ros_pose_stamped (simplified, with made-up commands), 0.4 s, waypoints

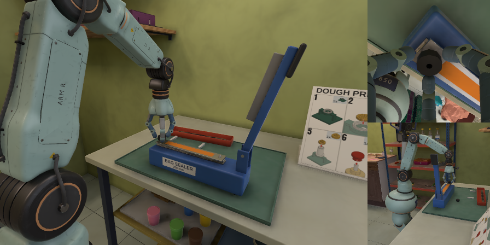R 408 -105 126, 0 0 -100, -16 -99 0, 39, tips 0 -27 147, 23 13 146, -24 14 146. Base. Camera -266 -315 423, 93 17 -33, 19 -98 1
pose: {position: {x: 0.4081, y: -0.1054, z: 0.1258}, orientation: {x: -0.997, y: 0.078, z: -0.002, w: 0.002}}
gripper: {position: 0.0386}
thumb: {thumb_x: 0.0000, thumb_y: -0.0275, thumb_z: 0.1465}
index: {index_x: 0.0234, index_y: 0.0133, index_z: 0.1462}
middle: {middle_x: -0.0238, middle_y: 0.0137, middle_z: 0.1464}
base: {forward: 0.0000, left: 0.0000, turn_left: 0.000}

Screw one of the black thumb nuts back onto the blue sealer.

pose: {position: {x: 0.4082, y: -0.1053, z: 0.1260}, orientation: {x: -0.933, y: -0.359, z: 0.000, w: 0.002}}
gripper: {position: 0.0387}
thumb: {thumb_x: 0.0000, thumb_y: -0.0276, thumb_z: 0.1465}
index: {index_x: 0.0237, index_y: 0.0140, index_z: 0.1462}
middle: {middle_x: -0.0238, middle_y: 0.0138, middle_z: 0.1463}
base: {forward: -0.0002, left: 0.0002, turn_left: 0.000}
